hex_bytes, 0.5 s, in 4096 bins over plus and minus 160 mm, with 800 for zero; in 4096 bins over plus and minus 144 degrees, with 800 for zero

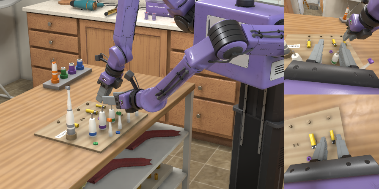R -154 685 1674, -37 91 21, 50 0 87, 27. L -108 620 1507, -71 25 66, 69 1 73, 42. Base. Camera 742, 0 37 93, 100 0 0

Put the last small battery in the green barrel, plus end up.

7838098E680D8007E4B768008008008008008008E6800800800
